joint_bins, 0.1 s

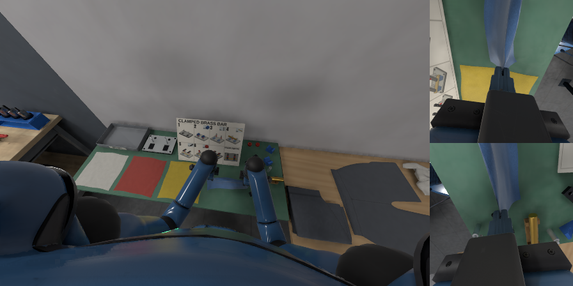R joints -17 -2 110 0 -107 -72, 409 -115 956, 2 0 -100, 100 -2 2, 2. L joints -22 0 107 0 -107 -69, 412 82 955, 2 0 -100, -100 2 -2, 2. Torso joints 815. Base. Head 9 54. Camera 102 11 1731, 57 9 -81, 15 -99 0

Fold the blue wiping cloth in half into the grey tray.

128 128 134 127 126 127 0 127 127 134 127 126 129 0 128 128 128 128 128 128
